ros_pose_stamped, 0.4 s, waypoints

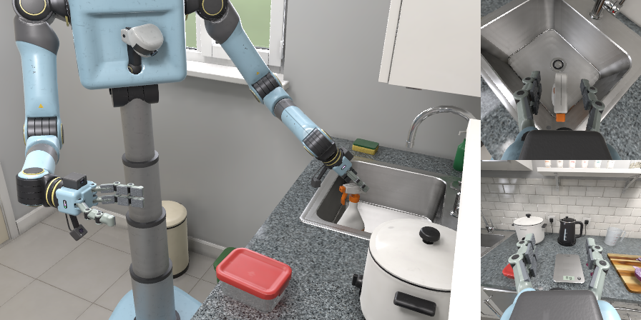R 630 -98 332, 64 77 1, 77 -64 7, 84. L 345 638 103, 0 70 -71, 100 0 1, 70. Camera 1410 -143 827, -84 30 -46, 33 94 1
right_pose: {position: {x: 0.6303, y: -0.0982, z: 0.3318}, orientation: {x: -0.628, y: -0.321, z: -0.652, w: 0.278}}
right_gripper: {position: 0.0841}
left_pose: {position: {x: 0.3450, y: 0.6385, z: 0.1026}, orientation: {x: -0.651, y: -0.657, z: -0.272, w: 0.267}}
left_gripper: {position: 0.0697}

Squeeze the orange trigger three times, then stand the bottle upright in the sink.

right_pose: {position: {x: 0.6306, y: -0.0976, z: 0.3318}, orientation: {x: -0.630, y: -0.319, z: -0.651, w: 0.279}}
right_gripper: {position: 0.0840}
left_pose: {position: {x: 0.3252, y: 0.5818, z: 0.1676}, orientation: {x: -0.651, y: -0.657, z: -0.270, w: 0.267}}
